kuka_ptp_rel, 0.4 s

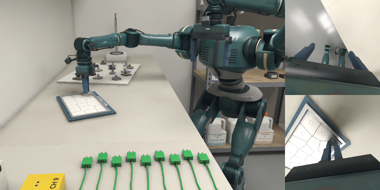R joints 97 40 -103 44 -80 89 57, 598 -420 35, 0 1 -100, -81 -58 0, 11. L joints 126 27 -105 81 -59 98 -128, 481 129 226, 0 0 -100, 0 -100 0, 110. Torso joints 245. Base. Camera 1292 534 391, -72 -62 -31, -66 75 0

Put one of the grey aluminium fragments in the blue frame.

R: PTP_REL {A1 -0.33, A2 -0.09, A3 0.05, A4 -0.17, A5 -0.02, A6 -0.25, A7 -0.08}
R: GRIP(0.0)
L: PTP_REL {A1 -0.04, A2 -0.07, A3 -0.01, A4 -0.11, A5 0.00, A6 0.02, A7 -0.04}
